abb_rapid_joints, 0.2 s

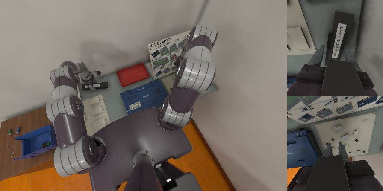R joints 43 27 53 63 0 36 -43, 372 -477 146, 0 0 -100, 0 -100 0, 24. L joints -2 78 7 53 0 42 76, 580 167 41, -1 0 -100, 96 -28 -1, 68. Torso joints 818. Base. Camera -2 -25 866, 37 -16 -92, -40 -92 0
T_ROB_R: MoveAbsJ [42.9,27.4,53.3,63.3,0.2,35.9,-43.2], vmax, fine, tool0;
T_ROB_R: g_MoveTo 23.6;
T_ROB_L: MoveAbsJ [-2.3,78.3,7.5,53.0,0.3,41.8,75.6], vmax, fine, tool0;
T_ROB_L: g_MoveTo 67.9;
Set_torso [817.7];
Set_base [0.0,0.0,0.0];

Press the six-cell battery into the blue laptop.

T_ROB_L: MoveAbsJ [-2.2,80.0,7.3,51.6,0.4,41.4,75.5], vmax, fine, tool0;
Set_base [0.2,0.0,0.0];
